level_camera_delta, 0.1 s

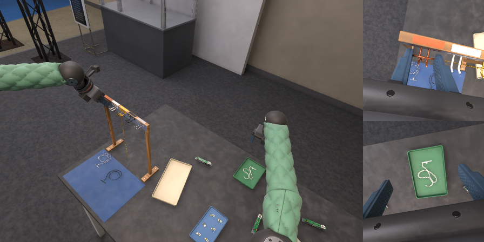R 448 764 673, 15 97 21, 81 0 -59, 106. L -310 613 759, 30 88 36, 77 0 -64, 34. Camera 962, 5 68 73, 100 -7 0

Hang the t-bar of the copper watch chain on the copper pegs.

R500500500500500500500 L500501500500500499512
